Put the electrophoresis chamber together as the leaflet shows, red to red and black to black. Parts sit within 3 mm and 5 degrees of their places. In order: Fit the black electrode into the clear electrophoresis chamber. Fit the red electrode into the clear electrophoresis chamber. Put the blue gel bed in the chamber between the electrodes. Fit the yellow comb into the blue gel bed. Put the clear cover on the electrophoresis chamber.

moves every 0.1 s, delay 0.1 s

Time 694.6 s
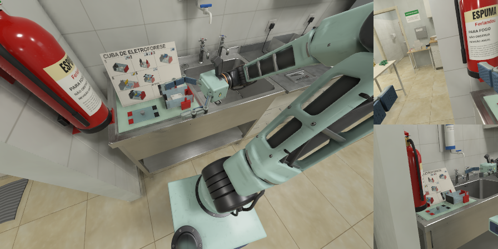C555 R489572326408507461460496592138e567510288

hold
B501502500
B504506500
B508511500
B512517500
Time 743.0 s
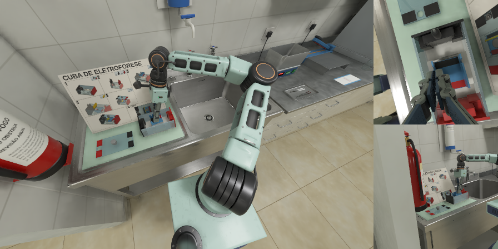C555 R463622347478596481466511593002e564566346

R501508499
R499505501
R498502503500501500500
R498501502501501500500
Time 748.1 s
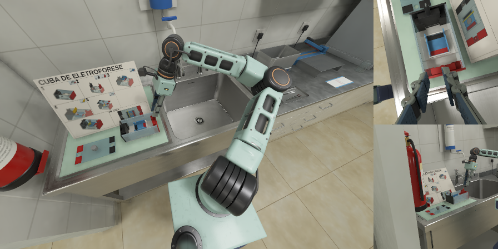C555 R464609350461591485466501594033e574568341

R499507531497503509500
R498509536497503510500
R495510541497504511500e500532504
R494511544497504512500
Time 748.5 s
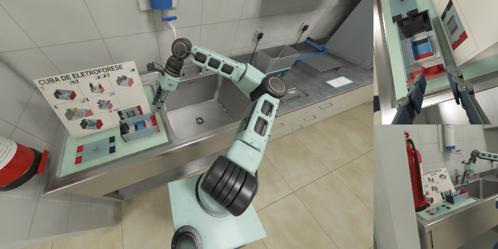C555 R463612362449584483469501595040e576578341

R491513546497505513500
R487514548498505512500
R483513546499505511500
R479512544499505510500
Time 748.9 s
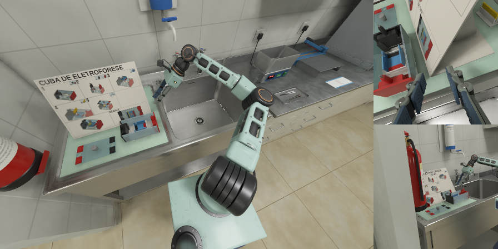C555 R459618382433572482475501597040e573592344

R476510539499505509500e476520510
R472509536499505508500
R467507535500504507500
R461504534500504506500
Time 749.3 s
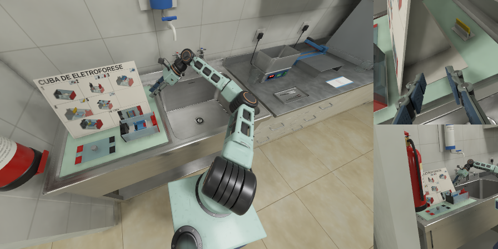C555 R449622400423562485481501598040e562600348

R456503530500503505500
R452501526500502504500
R450499521
R451499515501502499500
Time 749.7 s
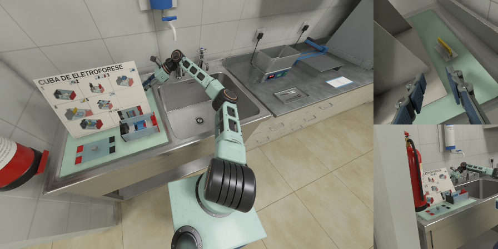C555 R431624413418556486484501599040e542600354

R452500508502501497500
R453501501502501496500
R460502496502501496500
R470502494502501496500
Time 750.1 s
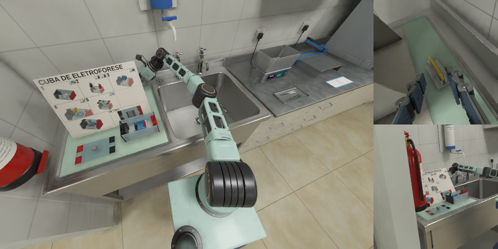C555 R411625417420558487485501599040e519594356

R480501495501500496500
R487501496
hold
hold
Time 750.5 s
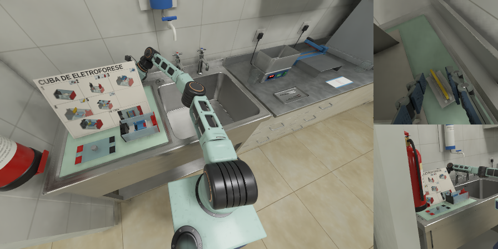C555 R401626415423563488485500599040e509591354

R500499500
hold
hold
R500500500
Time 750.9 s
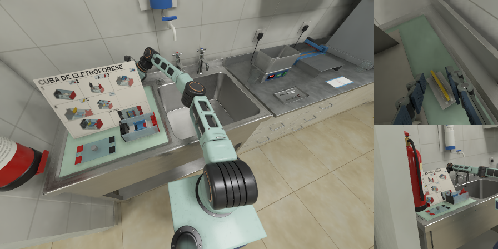C555 R401626415423563488485500599040e509591354

R499503500
R497508499
R495512499501501499500
R494515499
R496513499500500500500
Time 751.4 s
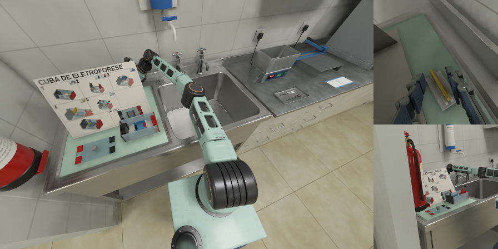C555 R400629415423563489485500599040e509592354

R497509499
R498504499
hold
hold
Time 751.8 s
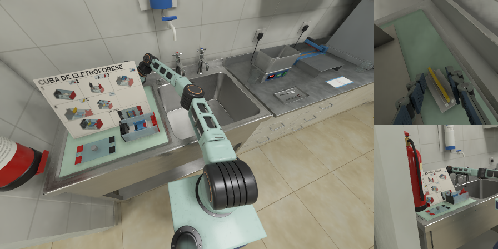C555 R398633414423563489485500599040e507595354

R500500500500500500460
hold
hold
hold
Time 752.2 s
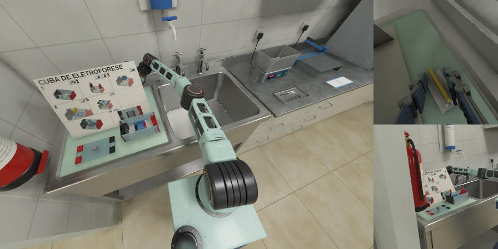C555 R398633414423563489485500599027e507595354

hold
hold
hold
hold
R500496500
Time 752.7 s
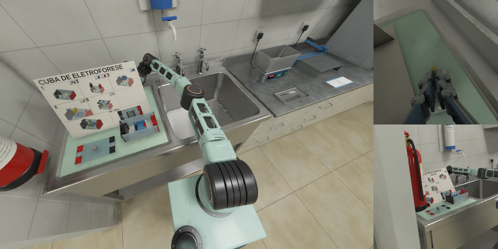C555 R398633414423563489485500599004e507595354

R500491500
R502485500
R505483500500501500500
R513485499500502501500
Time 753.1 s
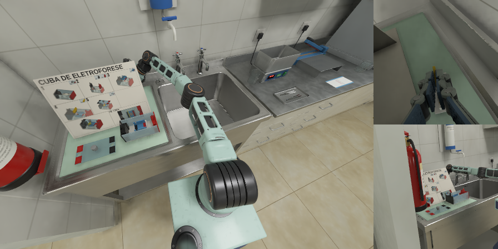C555 R399629414423563489486500599004e508593354

R521489498499502502500
R527494497499502502500
R530497496499503502500
R532499494499504501500
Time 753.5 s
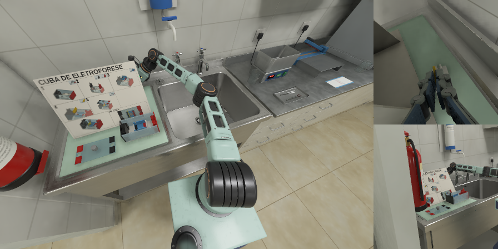C555 R408625413422562492490500599004e522593356

R533499493500505501500e546510497
R534498492500506500500
R535497490499507500500
R536495488500508499500
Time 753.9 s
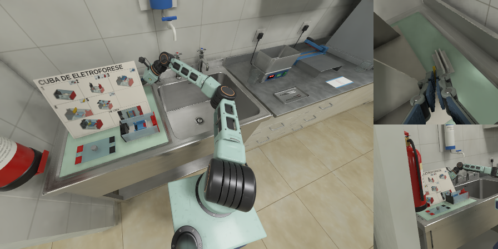C555 R423624410421561500499500600004e542597355

R537493485500509498500
R536492482499511497500
R534491481499512497500
R532490479499512497500e537478482
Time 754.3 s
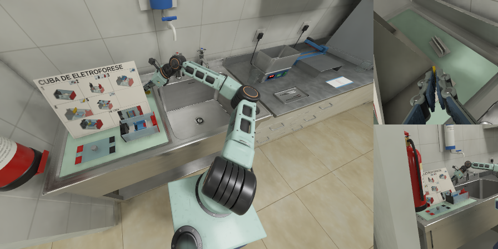C555 R439621403423563512515499599004e564592349

R529490477498513496500e533474481
R523490477498513496500e525471483
R519489477498513496500
R515490477498512497500
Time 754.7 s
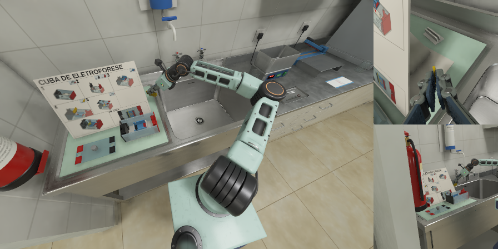C555 R450617393430567526534499594004e578581340

R512490478498512497500
R509490478498512497500
R506491478498512497500
R503492477498511498500e496475494
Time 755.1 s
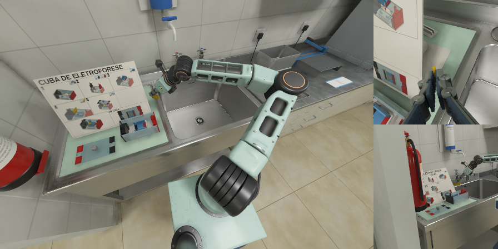C555 R455612383439571536551500586004e583567334

R500492477498511498500e493477496
R498492476498512498500e488475498
R495493475498512498500
R491494475498512499500
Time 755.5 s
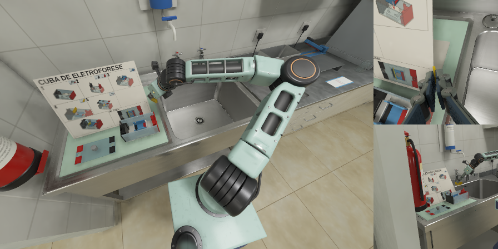C555 R455609373449573545565500576004e580555332

R489496475498512499500
R487496475499512499500
R486496474500512499500e464476506
R484497474500511500500e460478505
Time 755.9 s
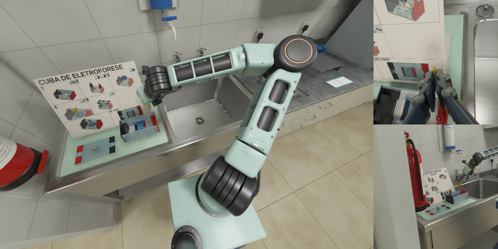C555 R450607362459575552578500562004e568544333

R482499474500511500500e456477503
R480502474500512501500
R478504472501513501500
R478509473501512501500
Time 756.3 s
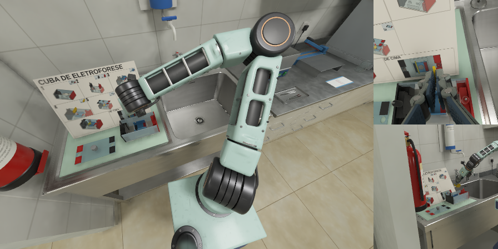C555 R442607350468574559588500548004e549533335

R481514477502511501500
R488521485502507501500e457499502
R494524492
R498520498499501500500
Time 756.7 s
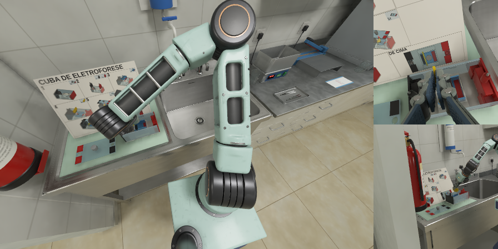C554 R436614342476572565594499535004e525528334

R499513499
R500506499
hold
hold
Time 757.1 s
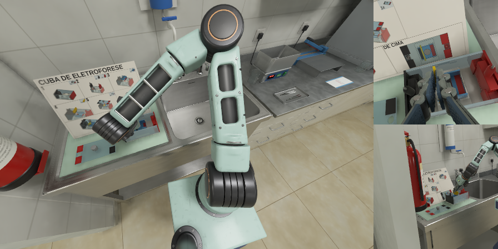C555 R435619342476572565594500535004e521531335

hold
R500504502
R500508504500501501500
R500509503
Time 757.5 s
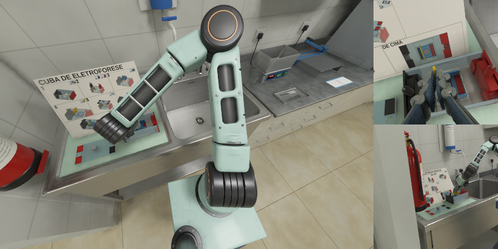C555 R435620342476572565594500534004e521531336

R500508501
R500507500
R500506500
R500505502
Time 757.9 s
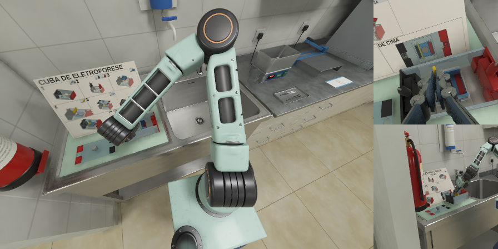C555 R435624343476572565594501534004e519532337

R499504503
R500503501502500500500
R501503498505500501500
R501504497507500503500
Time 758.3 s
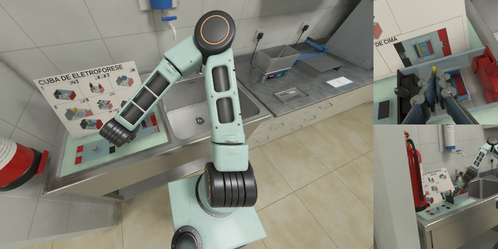C555 R435625343476571567594500534004e518533337

R501505497507500503500
R500504497505500502500
R500503498
R500502499501500500500
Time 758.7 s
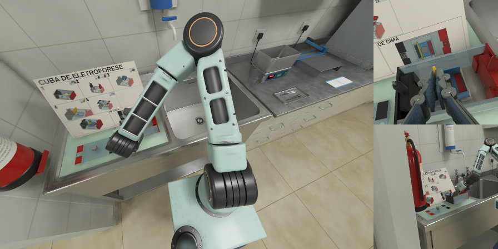C555 R435627342474563573594500534004e512534337

hold
hold
R500501500500500500510
hold
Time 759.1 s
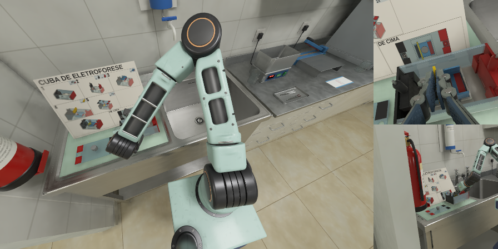C555 R435627342474563573594500534004e511534337

R500501500
hold
hold
hold
R500494500
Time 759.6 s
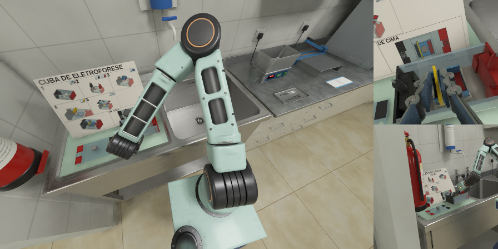C555 R436628342473563573594500534016e511534337

R500486500e509494497
R500476500e516488494
R499468500499499500532e521483490
R497468499499496500500e523484489
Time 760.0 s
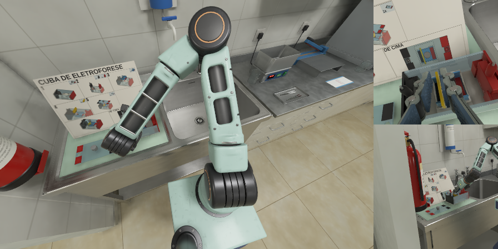C555 R435620342473563573594500534016e515531335

R494474497500493499500e523489493
R490484496499488498500e522497498
R487491495499485498500e523502504
R487495494499483499500
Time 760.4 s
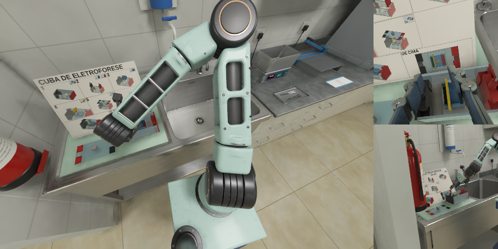C555 R432610340465565567588499547048e525527332

R486497493498482499500
R485497493498481498500
R485498493499481498500
R486498493499482498500
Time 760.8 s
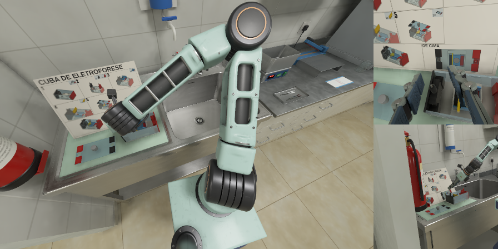C555 R426609337450568554572498569048e534529334

R486497493498482498500e517514509
R486497493498482498500
R486498493498481498500
R485497493498481499500
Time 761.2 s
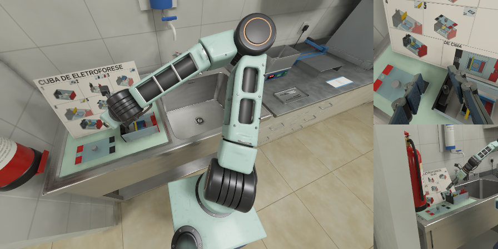C555 R420608334440571537551498586048e541535338

R486498493498482499500
R486500493499482498500e502516510
R486502493499482498500e498519512
R486504493499482498500e495521513
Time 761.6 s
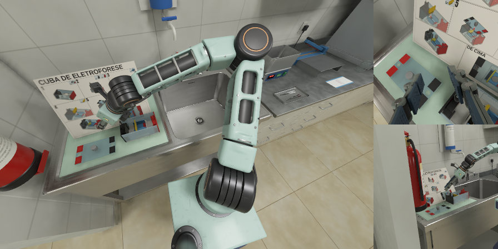C555 R413607331434573518525499597048e543540341

R486506493500481498500e492523514
R486509493501481497500e488525515
R487511493501482497500
R487512493501482498500
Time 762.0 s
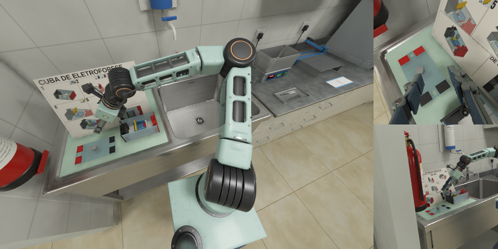C555 R407610328435576499498499600048e540550347

R487513493501481498500
R486513493501482497500
R486513493501482497500
R487512493501482498500
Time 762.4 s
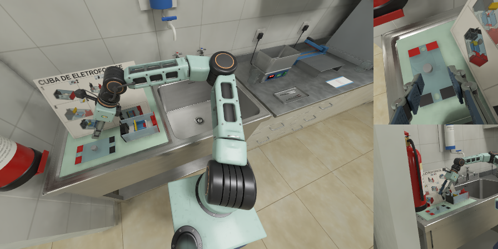C555 R401615325440578483471499596048e531561352

R487512493501482498500
R487512493502482498500
R486512493502482498500
R487512494501482498500e469520499
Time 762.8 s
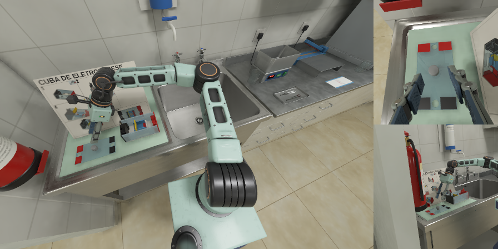C555 R395621322450581469445498584048e520571354

R488512494501483497500e469518497
R490510494501486498500
R492507495501489499500
R494505498501493499500
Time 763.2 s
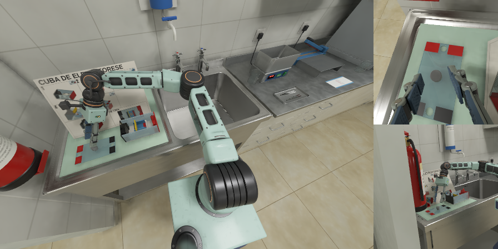C555 R391625319461582459427500568048e507578353

R497503499501496499500
R499501499
hold
hold
R499507498
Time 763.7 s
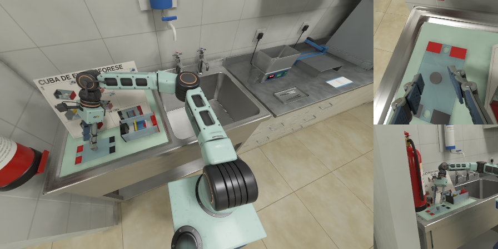C555 R389626319464583457423500564048e502579352

R499514496
R499519494
R498520494
R498516496
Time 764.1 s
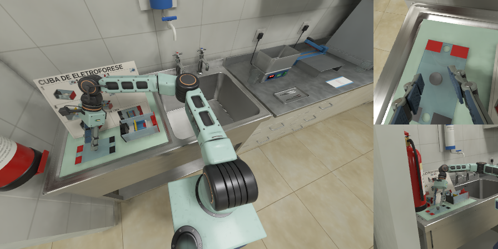C555 R389631317464583457424500564048e502581352

R498509498
R500504499
hold
hold
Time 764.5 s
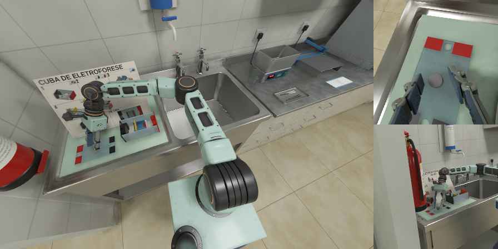C555 R388636316464583457424500564048e501583352

R500500500500500500468
hold
hold
hold
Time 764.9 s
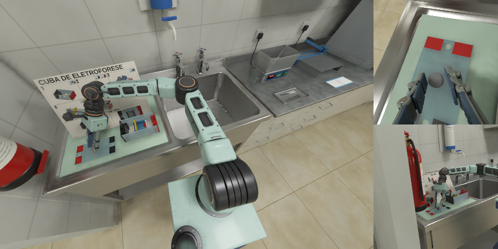C555 R388636316464583458424500565029e501583353

hold
hold
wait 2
R501491500500503500500
R503483501500506500500
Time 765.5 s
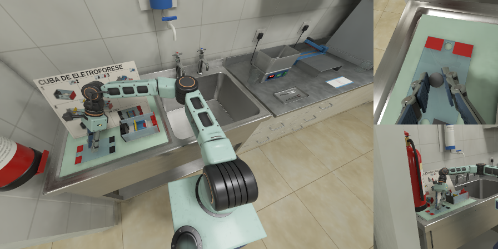C555 R388636316464583458424500565025e501583352

R505479502500511501500
R507479504500516501500
R508480504499518500500
R508481503499519500500
